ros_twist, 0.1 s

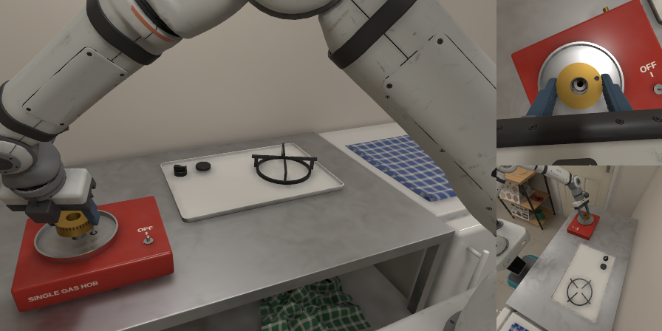R 517 472 99, 46 -17 -87, -35 -94 0, 57. Camera -44 416 464, 80 -38 -47, -41 -91 3

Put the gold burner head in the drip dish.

twist: {linear: {x: 0.004, y: -0.003, z: -0.009}, angular: {x: 0.01, y: 0.06, z: -0.05}}
gripper: {position: 0.048}
